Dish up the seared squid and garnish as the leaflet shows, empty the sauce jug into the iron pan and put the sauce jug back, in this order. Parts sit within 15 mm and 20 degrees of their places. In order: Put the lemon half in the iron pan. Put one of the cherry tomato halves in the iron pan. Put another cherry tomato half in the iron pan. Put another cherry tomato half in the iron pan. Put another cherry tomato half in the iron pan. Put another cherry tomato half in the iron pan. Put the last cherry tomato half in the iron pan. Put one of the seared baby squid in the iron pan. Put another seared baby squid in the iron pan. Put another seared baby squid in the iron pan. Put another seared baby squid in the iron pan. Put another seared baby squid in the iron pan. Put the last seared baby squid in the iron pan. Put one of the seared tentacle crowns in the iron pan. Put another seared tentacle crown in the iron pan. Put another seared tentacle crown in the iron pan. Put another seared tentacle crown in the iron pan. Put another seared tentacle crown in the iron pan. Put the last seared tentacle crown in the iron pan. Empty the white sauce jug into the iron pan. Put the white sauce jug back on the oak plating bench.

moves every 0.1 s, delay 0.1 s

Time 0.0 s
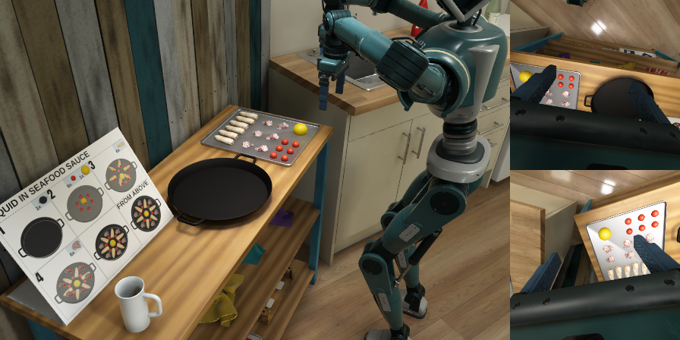C534 R564644625500600500449500414110e615605678 L553642547500600500449500414110e575588475

hold
B500501501
B501503503
B503507505
B505511508
B506515511
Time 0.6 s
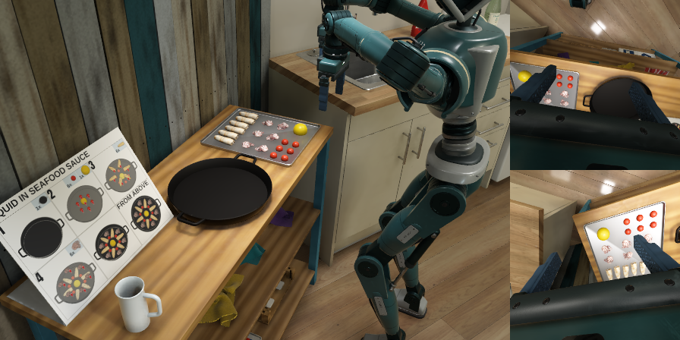C534 R562644622499600500450500413110e612605676 L552642545500600500450500413110e574588472

B507518513
B508521515
B509524518
B511527521
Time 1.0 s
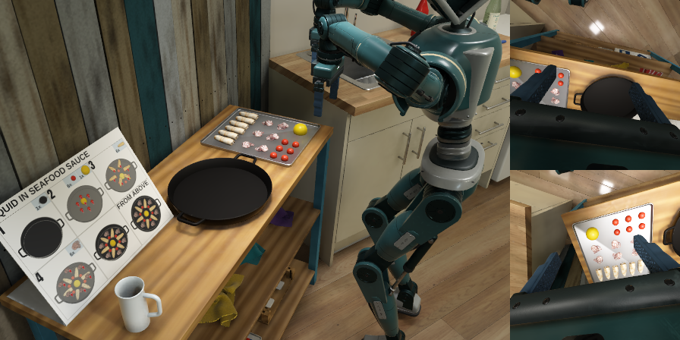C534 R553644613499600500454500411110e600605667 L547642535500600500454500411110e571588462

B512529522
B512531524
B513534525
B513536527
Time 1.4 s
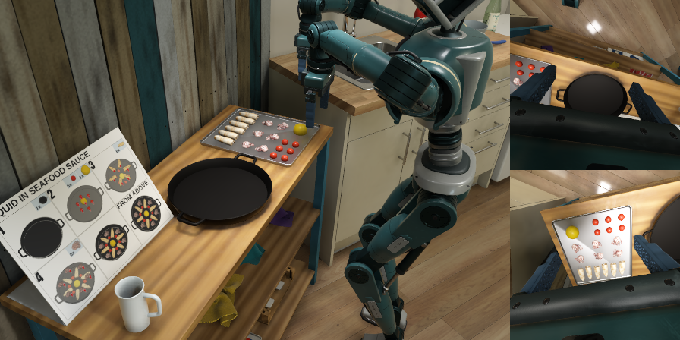C534 R540644597500600500460500408110e582605654 L538642519500600500460500408110e568588448

B514537528
B514537528
B515539529
B515540529
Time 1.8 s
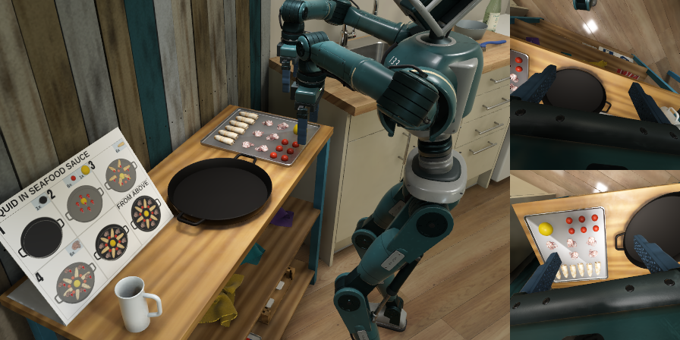C534 R525644576500600500468500405110e561605636 L530642498500600500468500405110e566588429

B515539530
B515539530
B515539529
B514538528
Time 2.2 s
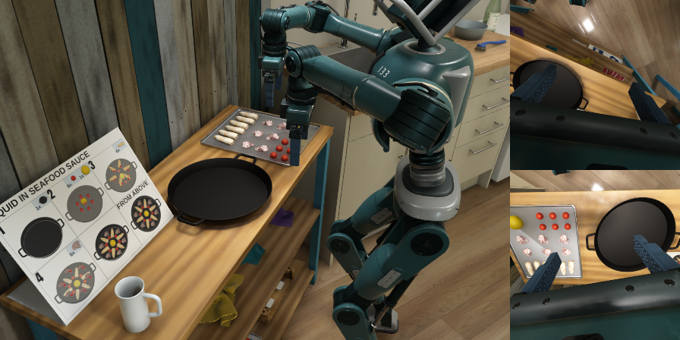C534 R511644553500600500477500403110e542605616 L523642475500600500477500403110e565588410

B514536527
B513535526
B513533525
B512531524
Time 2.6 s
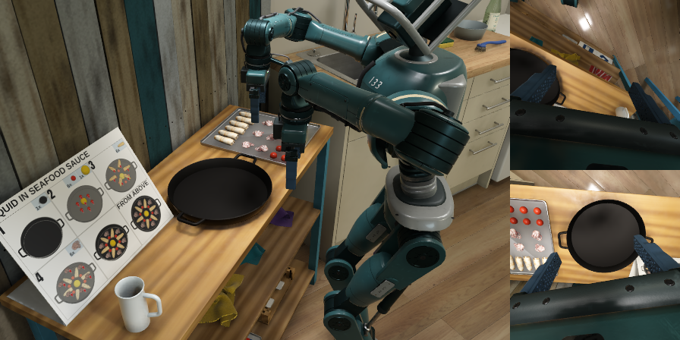C534 R501644533500600500484500401110e530605601 L519642457500600500484500401110e565588397

B511529522
B510526519
B509523517
B508520515
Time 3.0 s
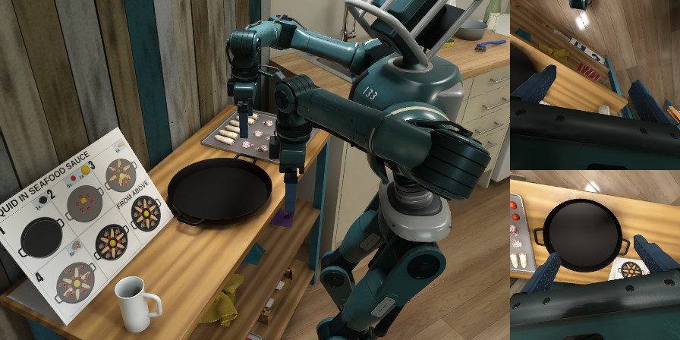C534 R493644512500600500491500400110e515605581 L517642437500600500491500400110e567588380

B507517513
B506513511
B504510508
B502507505
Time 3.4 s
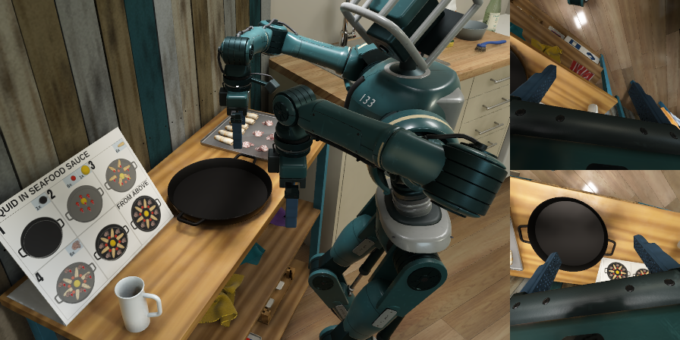C534 R489644502500600500495500400110e510605572 L516642428500600500495500400110e568588373

hold
hold
hold
hold
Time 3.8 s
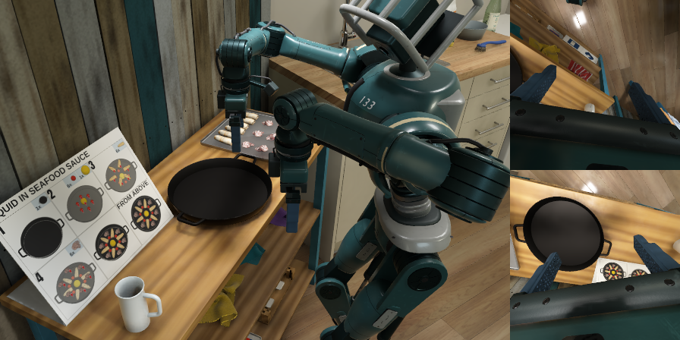C534 R489644500500600500496500400110e510605571 L516642426500600500495500400110e568588373

hold
R504504509 L496504507506497501500
R509508521 L493507515513493501500
R512512530 L490508520517490501500
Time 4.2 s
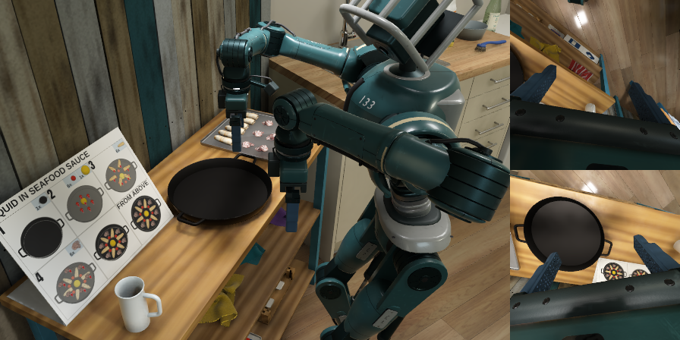C534 R490645503499600500496500400110e510607576 L515643428499600506499506400110e568590371

R514514535500501500496 L488508521518489501500
R517516540500503500500 L486507523521487501500
R518516543500504499494 L484505524523486501496
R519517544500505499500 L482504523523485500500
